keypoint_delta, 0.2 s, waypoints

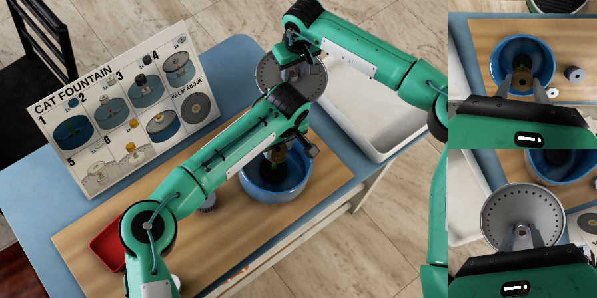R 168 1076 721, 0 100 -1, -90 0 -44, 33. L 124 1095 519, 0 100 0, -90 0 -44, 46. Base. Camera 2045, 0 90 43, 100 0 0

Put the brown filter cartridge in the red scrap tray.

R500500500471499486528499514 L500468500508500503490500495 B500500500
